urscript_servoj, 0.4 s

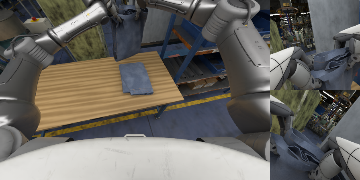R joints 93 33 -74 69 64 -50 47, 873 1 450, 22 14 -96, 91 33 26, 10, tips 15 28 135, 26 54 136, 7 55 137, -11 52 131. L joints 71 45 -52 91 42 -56 77, 841 100 450, 32 -45 -83, -95 -11 -31, 8, tips 15 -30 136, 26 -53 135, 8 -55 137, -11 -52 132. Torso joints 808. Base. Head 0 57. Camera 127 2 693, 54 0 -84, 0 -100 0
servoj([1.6195, 0.5800, -1.2912, 1.2038, 1.1166, -0.8668, 0.8213]) # right
rq_move(229) # right
set_thumb([0.015, 0.028, 0.135]) # right
set_index([0.026, 0.054, 0.136]) # right
set_middle([0.007, 0.055, 0.137]) # right
set_ring([-0.011, 0.052, 0.131]) # right
servoj([1.2468, 0.7784, -0.9116, 1.5869, 0.7286, -0.9752, 1.3479]) # left
rq_move(235) # left
set_thumb([0.015, -0.030, 0.136]) # left
set_index([0.026, -0.053, 0.135]) # left
set_middle([0.008, -0.055, 0.137]) # left
set_ring([-0.011, -0.052, 0.132]) # left
set_torso([0.808])
set_base([0.000, 0.000, 0.0000])
set_head([-0.0006, 0.9996])

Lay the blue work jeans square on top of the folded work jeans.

servoj([1.6206, 0.5824, -1.2907, 1.2075, 1.1162, -0.8697, 0.8237]) # right
rq_move(255) # right
set_thumb([0.017, 0.048, 0.130]) # right
set_index([0.023, 0.047, 0.133]) # right
set_middle([0.006, 0.048, 0.134]) # right
set_ring([-0.011, 0.051, 0.131]) # right
servoj([1.2462, 0.7811, -0.9101, 1.5914, 0.7298, -0.9747, 1.3476]) # left
rq_move(255) # left
set_thumb([0.018, -0.052, 0.130]) # left
set_index([0.023, -0.045, 0.132]) # left
set_middle([0.006, -0.048, 0.133]) # left
set_ring([-0.011, -0.051, 0.132]) # left
set_head([-0.0006, 0.9983])
